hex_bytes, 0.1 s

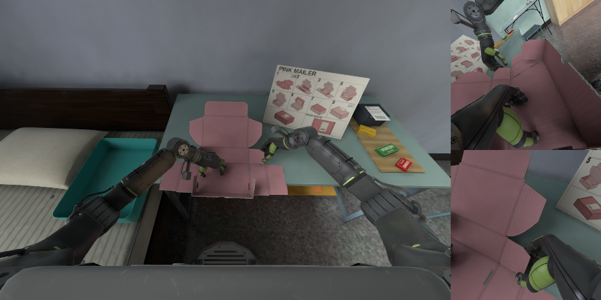R 177 614 431, -44 85 -28, -4 29 95, 32, tips 15 23 125, 21 70 125, 4 71 125, -12 71 122, -28 73 109. L -57 635 351, 0 100 1, -98 0 -17, 65, tips 16 -8 124, 21 -87 125, 4 -88 125, -13 -90 122, -27 -89 109. Base. Head 0 53. Camera 1432, 0 80 61, 100 0 0

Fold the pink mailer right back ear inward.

7FF7CA7FF7397FB7E4AAA8008008008008008008008008008008008008008008008027FC7FF80080080049E800800800800800800800800800800800800800800800800800800800800
